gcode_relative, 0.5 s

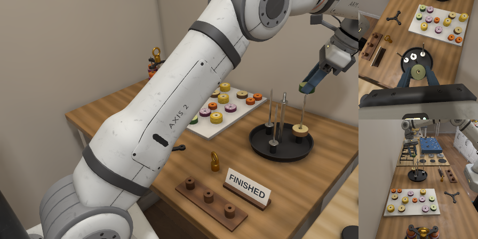R 676 88 1057, -30 41 -86, 82 58 -1, 37. Base. Camera 72 -319 1393, 39 76 -52, 85 -52 -11

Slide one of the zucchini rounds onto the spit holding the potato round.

G91 G1 X-1.2 Y0.9 Z-28.9 A0.0 B0.0 C0.0 S33.6
